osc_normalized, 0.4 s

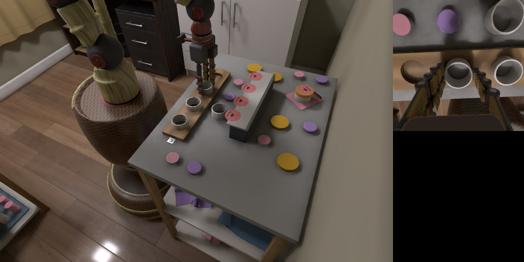R 395 -37 48, 0 0 -100, -38 -92 0, 52. Base. Camera 476 -729 601, -12 64 -76, 99 10 -7

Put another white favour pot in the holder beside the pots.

[-0.002, -0.002, -0.020, -0.003, -0.009, 0.000, 0.06, 0.000, 0.000, 0.000]
